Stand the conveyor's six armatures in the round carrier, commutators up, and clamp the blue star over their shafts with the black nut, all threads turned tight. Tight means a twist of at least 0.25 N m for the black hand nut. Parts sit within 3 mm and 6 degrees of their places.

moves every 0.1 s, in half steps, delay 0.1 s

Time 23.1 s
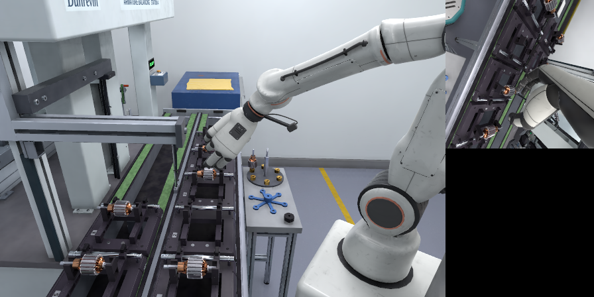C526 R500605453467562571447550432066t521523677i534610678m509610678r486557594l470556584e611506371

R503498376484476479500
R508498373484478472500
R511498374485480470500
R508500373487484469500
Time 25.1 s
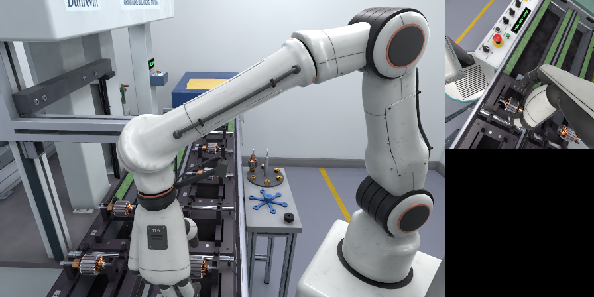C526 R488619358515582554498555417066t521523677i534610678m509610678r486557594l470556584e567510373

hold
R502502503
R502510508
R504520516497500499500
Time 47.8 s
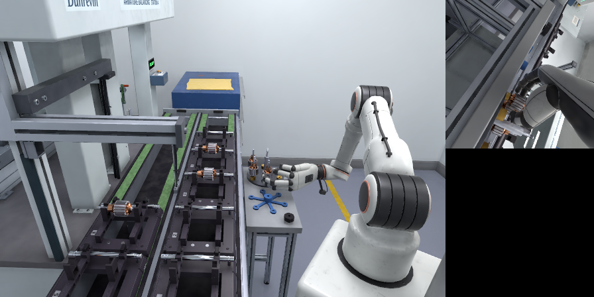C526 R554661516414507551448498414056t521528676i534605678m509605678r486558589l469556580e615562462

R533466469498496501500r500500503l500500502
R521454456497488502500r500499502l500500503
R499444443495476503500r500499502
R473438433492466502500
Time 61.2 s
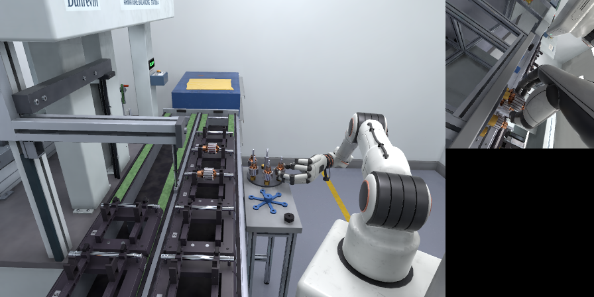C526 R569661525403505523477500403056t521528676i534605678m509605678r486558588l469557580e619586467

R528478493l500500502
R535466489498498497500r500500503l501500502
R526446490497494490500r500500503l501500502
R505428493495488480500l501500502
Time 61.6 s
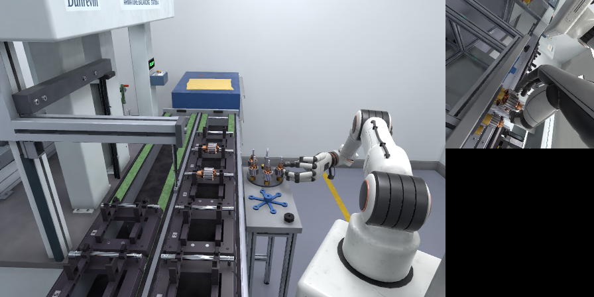C526 R576654524403508522478499402056t521528676i534605678m509605678r486558591l470556582e622579465

R475412493494484469500r500499502l500500502
R448406493492482461500l500499502
R428408483491484457500
R415416473492486454500
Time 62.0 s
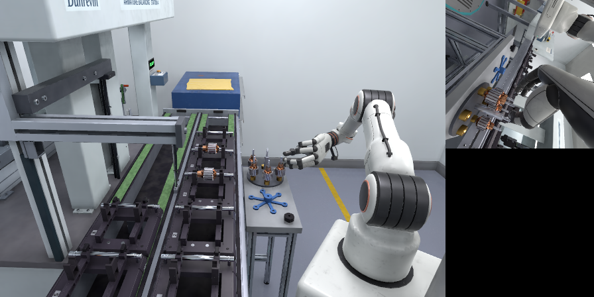C526 R569639522406531511487498401056t521528676i534605678m509605678r486557594l469556584e612557461

R411428457494488453500
R405440444494488450500
R403450431494490450500
R399458424497494451500
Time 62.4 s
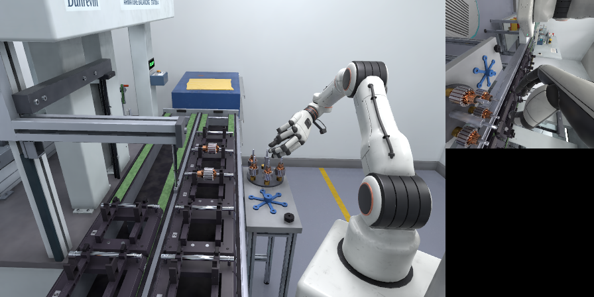C526 R550627512423564502494497400056t521528676i534605678m509605678r486557594l469555585e595537449

R400462422501496453500t500495500i500505500m500505500
R396462419504498454500
R398462418505500456500
R399464417507500457500
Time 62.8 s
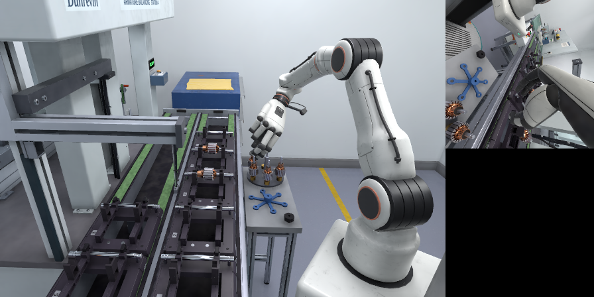C526 R530621496450587502495500400064t521524676i534609678m509609678r486557594l469555585e581524433

R400468414510502457500
R400472410511502459500
R405474411512502461500
R413474416514502464500
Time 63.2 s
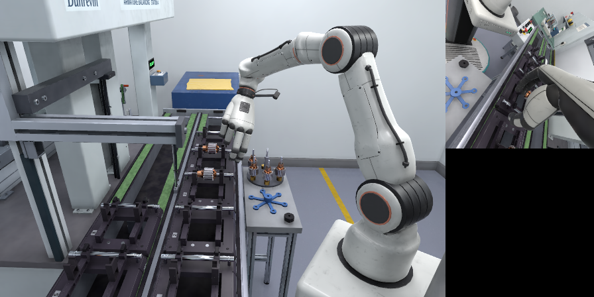C526 R507615477486598512496512401066t521523676i534610678m509610678r486557594l469555585e570519420

R421478423514504469500
R432486430512504472500
R446500446510502478500
R461516465510502485500
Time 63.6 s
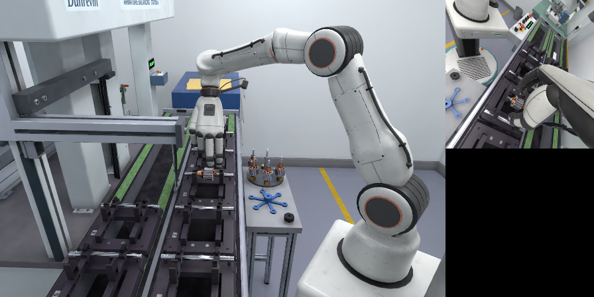C526 R493612463509597522498523403066t521523676i534610678m509610678r486557594l469555585e559521414

R477526481507502492500
R493524495
R501516502
hold
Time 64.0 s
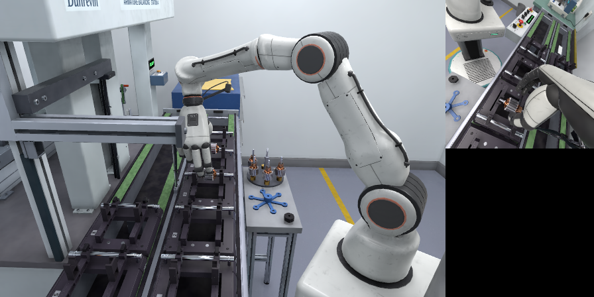C526 R490617461513596526498526403066t521523676i534610678m509610678r486557594l469555585e556523414

hold
hold
hold
R503498501
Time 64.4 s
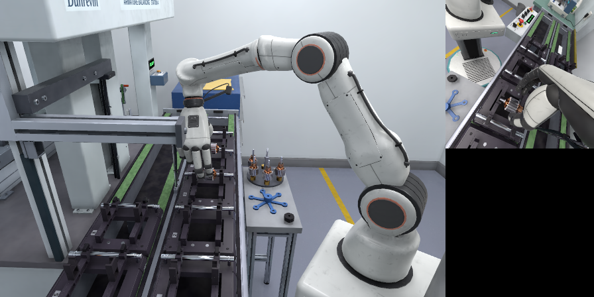C526 R490617461512596525498526403066t521523676i534610678m509610678r486557594l469555585e556523414

R504498502
hold
R504500500
hold
hold
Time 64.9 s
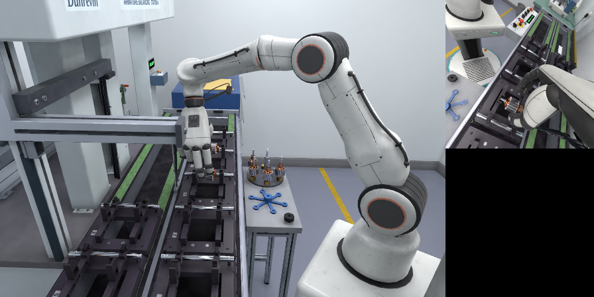C526 R491617461512596525498526403066t521523676i534610678m509610678r486557594l469555585e556522414

R504508502502500499500
R505520504
R504530507
R505532509t500504500i500497500m500498500
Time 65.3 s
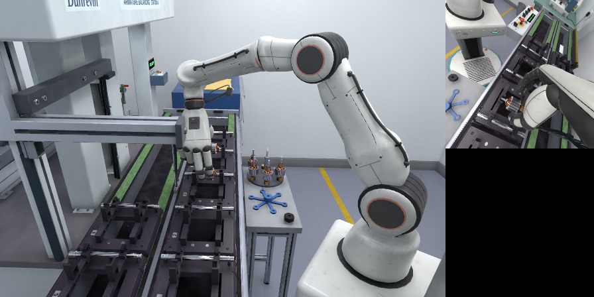C526 R491620462513596526498526404066t521523676i534610678m509610678r486557594l469555585e555523415

R504530507t500510500i500491500m500492500
R503522505t500513500i500487500m500488500
R504510502t500511500i500487500m500488500
Rt500510500i500494500m500488500
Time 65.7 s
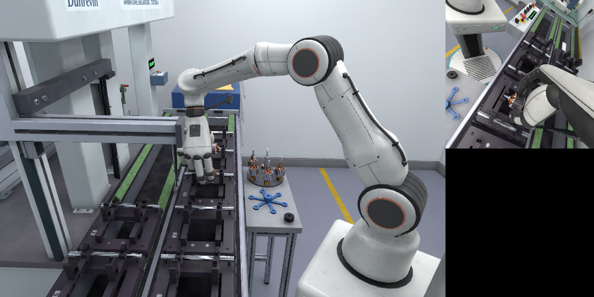C526 R491627463513596526498526403043t521535676i534599679m509600678r486557594l469555585e554525417

Rt500499499i499498499m500499499l501500499
Rt501512496i498492497m499495497r500501497l501501497
R502496503t502525492i498486496m499489495r500500496l501501496
R502488503t503531490i498482495m499485494r500500496
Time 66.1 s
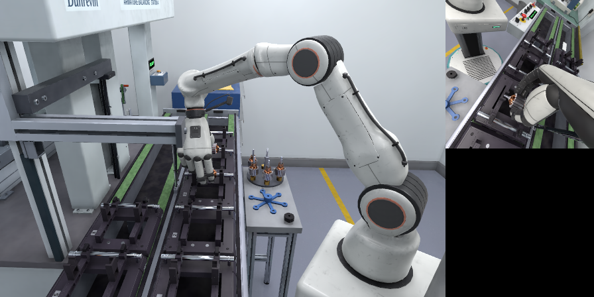C526 R491627464513596526498526403040t521538675i534598678m509599677r486557591l470556582e554525416

R504476502t503529491r500500496l501501496
R504462500498498504500t503531491i498481495m499483494r500500496
R506454499495496507500r500500496l501501497
R511456498491494517500r500501496l500501497
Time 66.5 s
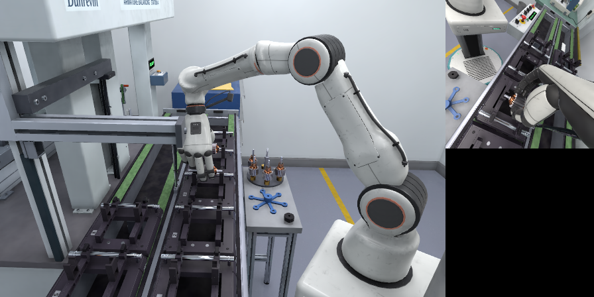C526 R492621464511596525498525403039t521538676i534597678m509598677r486557587l470557578e556523416

R515468498488490523500
R519476496485488530500m500485495r499501496l500500497
R519484496483486535500r499501496l500501497
R521486497482486540500
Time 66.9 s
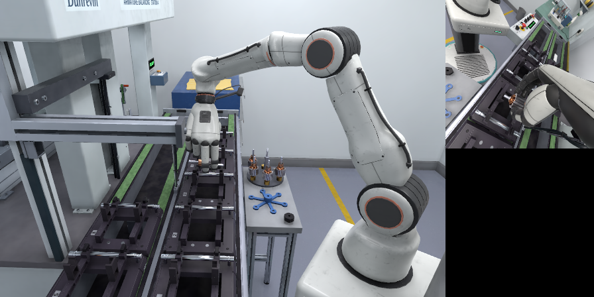C526 R494615463486598514503515401039t521537676i534596678m509598677r486558582l470558574e565518414

R521486497481486543500
R521486497483486542500t503532490r500502499l500501499
R522490494483486542500
R522492494481484543500
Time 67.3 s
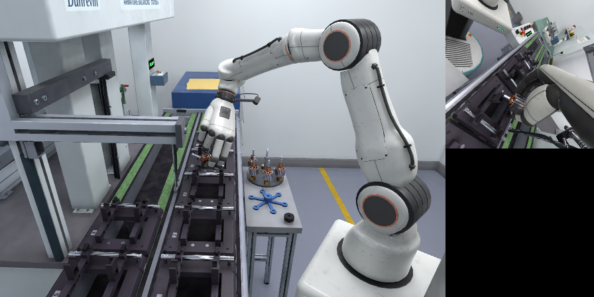C526 R496612461454589499510504401039t521537676i534596678m509598677r486560580l469560573e573515415

R522492494481484543500r499502499
R521494493484484544500
R522496490485486546500
R522496490485486546500
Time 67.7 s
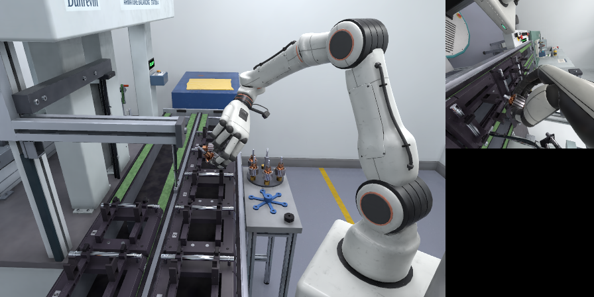C526 R499610458428567483521497402039t521537676i534596678m509598677r485561579l469560573e577516420

R520496491486488545500
R517498490488488544500
R517500490489488541500
R515500489489490536500
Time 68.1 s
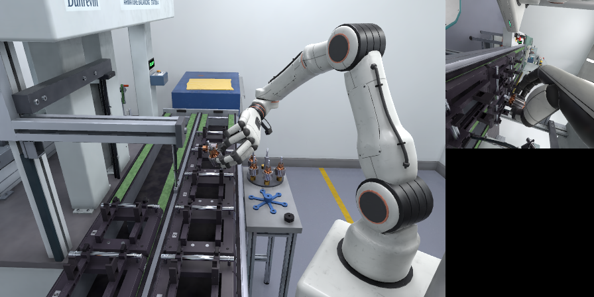C526 R502608456412539471531498405039t521537676i534596678m509598677r485561579l469560573e578520427

R511500491491492533500
R509498492494494526500
R507498492496496521500
R505498493496498514500
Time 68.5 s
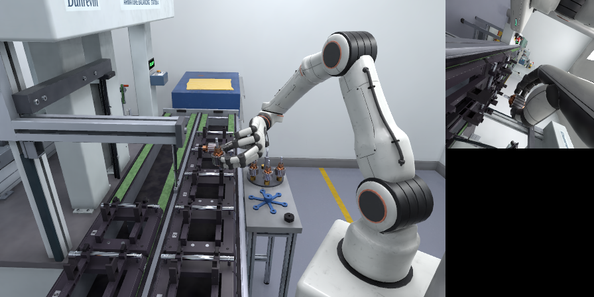C526 R503607454408518466535500406039t521537676i534596678m509598677r485561579l469560573e578524432

R504500495498498508500
R502498496499498505500
hold
hold
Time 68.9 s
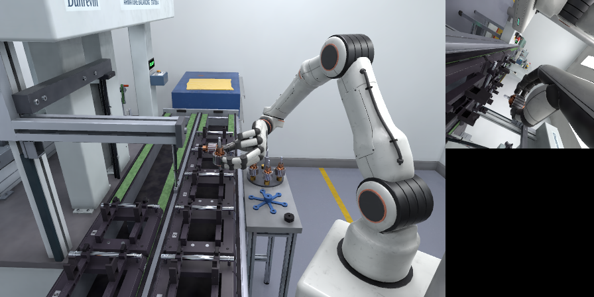C526 R503607454407513465536500407039t521537676i534596678m509598677r485561579l469560573e577525434

hold
hold
hold
R502498496
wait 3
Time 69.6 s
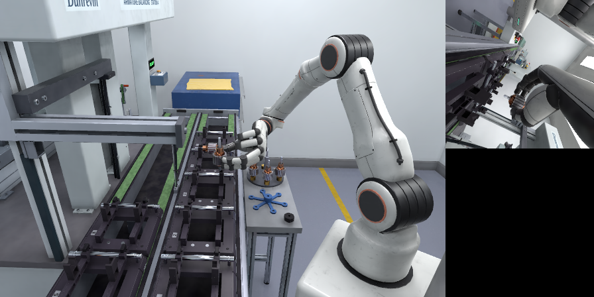C526 R503607453407514465536500407039t521537676i534596678m509598677r485561579l469560573e577525434

B499496500
B495486500
B490471500
B485458499
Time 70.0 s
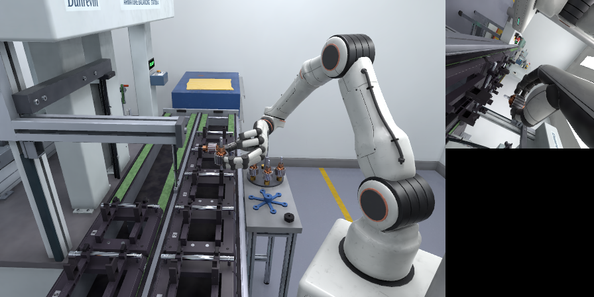C526 R508607456408514465536500407039t521537676i534596678m509598677r485561579l469560573e583525437

B482449499
B481447500
B482448500
B484455499
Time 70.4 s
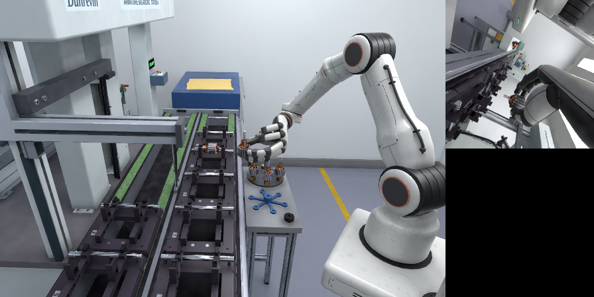C526 R531607472407513465536500407039t521537676i534596678m509598677r485561579l469560573e602525450

B488466499
B493480500
B499491500
B503487500
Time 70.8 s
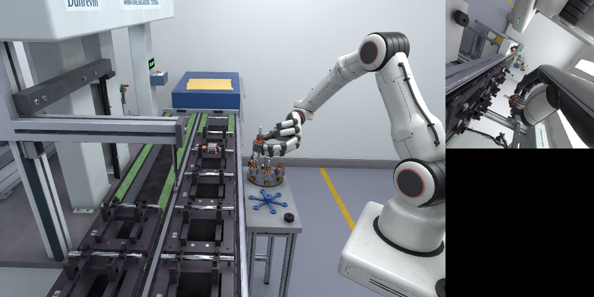C526 R537607477407514465535500406039t521537676i534596678m509598677r485561579l469560573e611525457

B506473500
B508458500
B510448500
R504498502 B511444500
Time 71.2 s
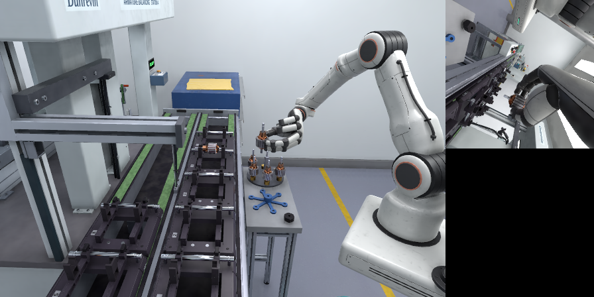C526 R545607494407514465535500406039t521537676i534596678m509598677r485561579l469560573e618525471

B510447500
B509452500
B507463500
B504478500
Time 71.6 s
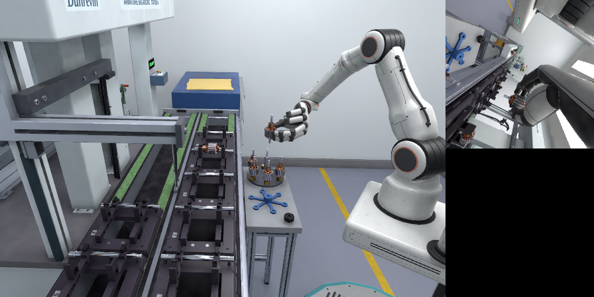C526 R554607512407513465536500407039t521537676i534596678m509598677r485561579l469560573e627525490

B503491500
B507490500
B515479500
B524466500
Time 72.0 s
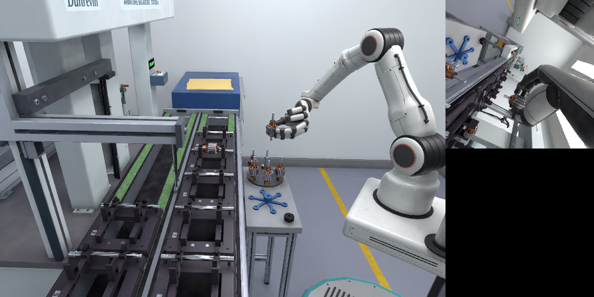C526 R553607516407514465535500406039t521537676i534596678m509598677r485561579l469560573e628525497

B529458500
B532454500
B532454500
B528460500
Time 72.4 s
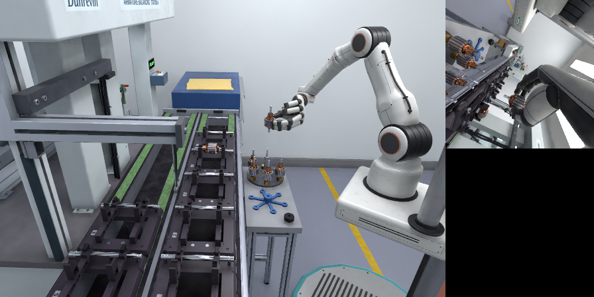C526 R554607541407514465535500406039t521537676i534596678m509598677r485561579l469560573e628525520

B523468500
B515479500
hold
hold
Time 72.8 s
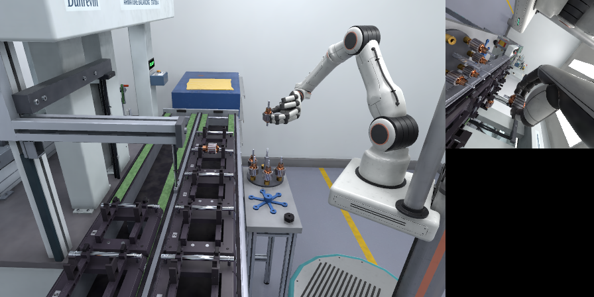C526 R555607552407513464536500407039t521537676i534596678m509597677r485561579l469560573e629525532

hold
hold
hold
hold
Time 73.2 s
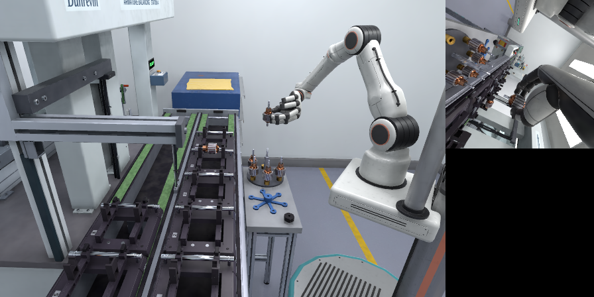C526 R555607552407514465536500407039t521537676i534596678m509598677r485561579l469560573e629525532

hold
R502512499
R504528500
R504544500
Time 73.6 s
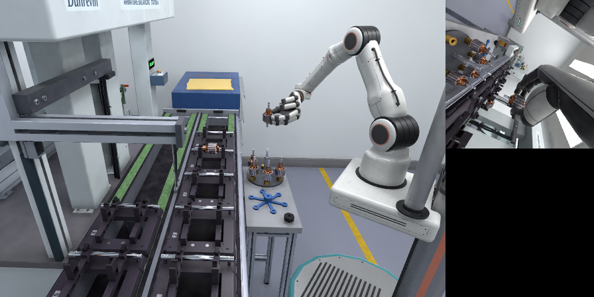C526 R555611552407513465536500407039t521537676i534596678m509598677r485561579l469560573e628527534

R505554501500500500500
R505572501
R506586503
R507596505
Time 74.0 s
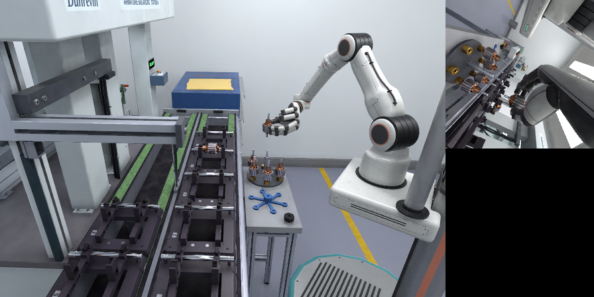C526 R556626552407512464536500407039t521537676i534596678m509598677r485561579l469560573e625535542

R509598504
R505594501
R501580497
R494562494
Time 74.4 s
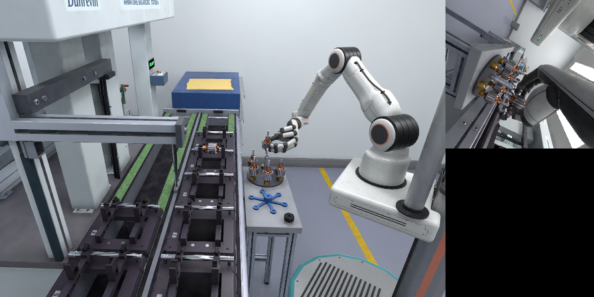C526 R556646553407512464536500407039t521537676i534596678m509597677r485561579l469560573e623548551

R493550492502502496500
R494532497
R496520498
R498508497
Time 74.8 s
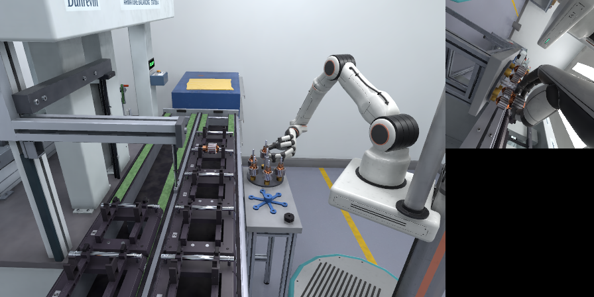C526 R555655552407513465536500407039t521537676i534596678m509597677r485561579l469560573e621554554

hold
hold
R502498499
hold
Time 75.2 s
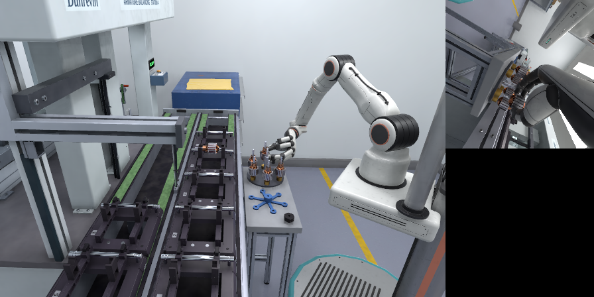C526 R555655552407513465535500406039t521537676i534596678m509597677r485561579l469560573e621554554

hold
R501504502498500501500t503533490i498483496
R503510505497500502500
R505512504
R503510501
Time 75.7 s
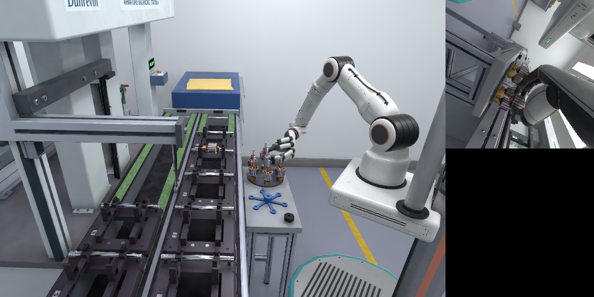C526 R555657553407512465535499407039t522537676i535597678m509598677r485561579l469560573e621557555

R501510497
R501512497
R502514499
R502512499
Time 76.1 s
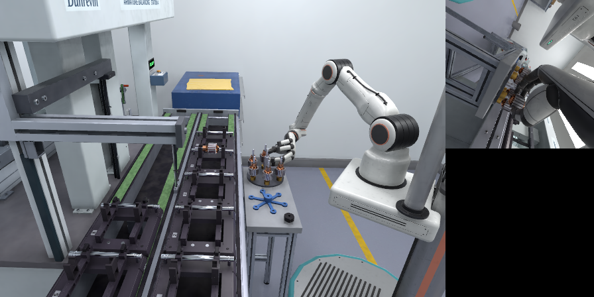C526 R555661553407512465535499407039t522537676i535597678m509598677r485561579l469560573e620560556

R500506500
hold
hold
hold
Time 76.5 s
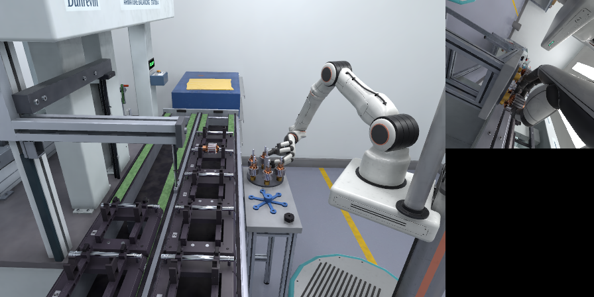C526 R555662553407512465535499406038t522538676i535597678m509598677r485561579l469560573e620560556

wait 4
Rt501517496i499491498m499492498
Rt499500500i500499500m500499500
Rt500499500i500501500m500501500
Rt500499500i500502500m500502500
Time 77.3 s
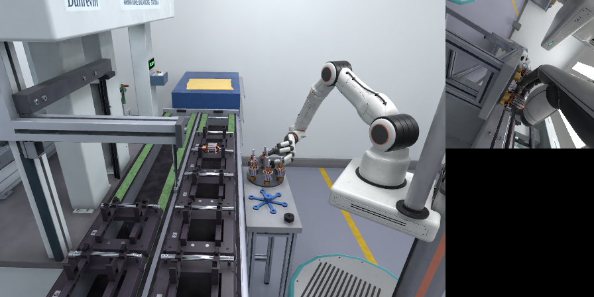C526 R555662553407512465535499406042t522535676i535598678m509599678r485561579l469560573e620560556

Rt500499500i500502500m500502500
Rt500498500i500502500m500502500
Rt499493500i499506500m500506500r500498505l501497503
Ri499505500m500505500l500498504
Rm500502500r500497510l501497508
